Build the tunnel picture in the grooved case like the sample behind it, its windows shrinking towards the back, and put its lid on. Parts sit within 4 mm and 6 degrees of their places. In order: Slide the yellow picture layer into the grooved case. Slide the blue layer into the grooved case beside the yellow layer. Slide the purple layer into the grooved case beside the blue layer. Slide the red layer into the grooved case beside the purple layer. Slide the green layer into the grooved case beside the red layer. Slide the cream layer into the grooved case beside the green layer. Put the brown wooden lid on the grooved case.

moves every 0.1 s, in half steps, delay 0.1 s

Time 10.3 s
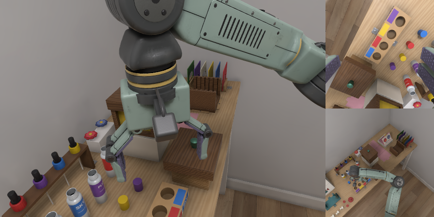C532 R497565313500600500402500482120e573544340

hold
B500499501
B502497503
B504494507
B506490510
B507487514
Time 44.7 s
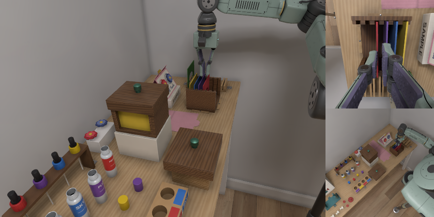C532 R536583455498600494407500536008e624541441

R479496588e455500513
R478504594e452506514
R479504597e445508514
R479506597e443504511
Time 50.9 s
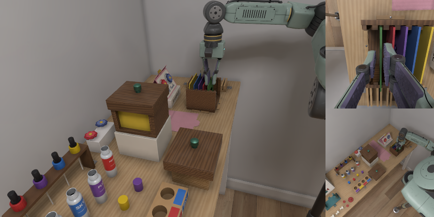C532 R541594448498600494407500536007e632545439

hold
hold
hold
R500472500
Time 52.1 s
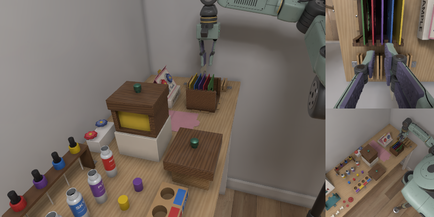C532 R541583475498600494407500536016e621543442

R500510583
R499518554
R500524525
R500518509
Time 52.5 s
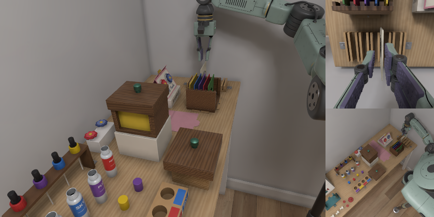C532 R541585490498600494407500536016e615546444

hold
hold
hold
R500518500e502500501
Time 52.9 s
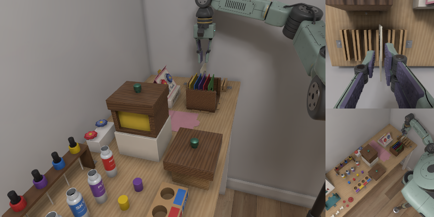C532 R541587490497600494407500536016e615546445

R500534500
R499536502
R500526500500500500484
R500516500
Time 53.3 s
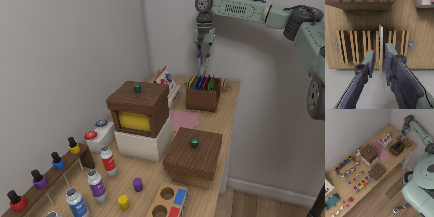C532 R541593491498600495407500536016e617549445

hold
hold
R500500500
hold
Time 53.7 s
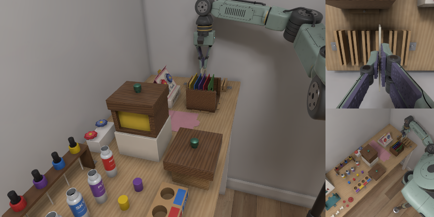C532 R541594491498600494407500536002e617549445

hold
hold
hold
R500478500
R500452500
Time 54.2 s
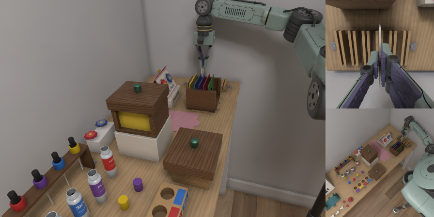C532 R541594491498600494407500536002e616548445

R501426498e486462493
R499408497e480450490
R499396493e478448486
R501400480e485452485
